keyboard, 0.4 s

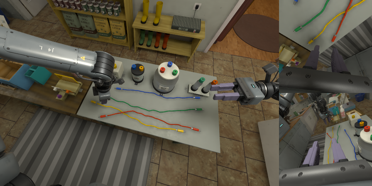R 298 388 185, -96 26 6, 12 22 97, 34. L -197 558 227, -27 96 -7, 29 2 -96, 34. Base. Camera 732, 0 91 42, 100 0 0

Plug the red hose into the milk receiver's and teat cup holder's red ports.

R> a2 f32 s15 k3 e1 l18 L> a3 f17 s10 k1 e1 j1
